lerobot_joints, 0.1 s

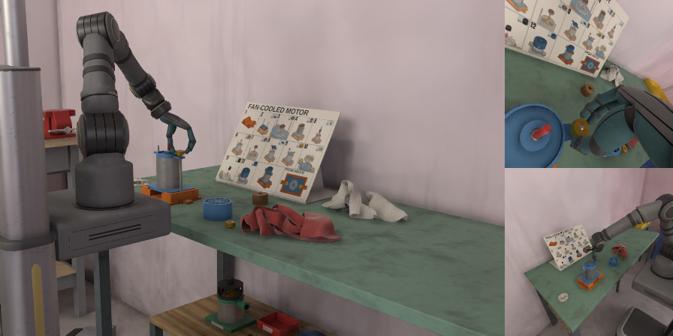R joints -68 24 -28 102 -31 57 103, 434 219 158, 0 0 -100, 72 -70 -1, 27, tips 11 18 105, 20 58 106, 5 58 105. Torso joints 592. Base. Camera -620 -1223 463, 67 72 -20, 73 -68 1
{"j1.pos": -68.1, "j2.pos": 24.1, "j3.pos": -28.3, "j4.pos": 102.4, "j5.pos": -30.5, "j6.pos": 57.4, "j7.pos": 103.3, "grip.pos": 34, "thumb_x.pos": 11.4, "thumb_y.pos": 18.4, "thumb_z.pos": 104.5, "index_x.pos": 20.2, "index_y.pos": 58.4, "index_z.pos": 105.6, "middle_x.pos": 4.9, "middle_y.pos": 58.2, "middle_z.pos": 104.9, "t1.pos": 591.5, "forward.pos": 0.0, "left.pos": 0.0, "turn_left.pos": 0.0}

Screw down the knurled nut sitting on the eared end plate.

{"j1.pos": -65.2, "j2.pos": 13.2, "j3.pos": -26.9, "j4.pos": 116.3, "j5.pos": -41.1, "j6.pos": 34.9, "j7.pos": 82.6, "grip.pos": 35, "thumb_x.pos": 11.8, "thumb_y.pos": 18.7, "thumb_z.pos": 104.5, "index_x.pos": 20.2, "index_y.pos": 58.9, "index_z.pos": 105.5, "middle_x.pos": 4.9, "middle_y.pos": 58.8, "middle_z.pos": 104.9, "t1.pos": 591.5, "forward.pos": 0.1, "left.pos": -0.1, "turn_left.pos": 0.0}
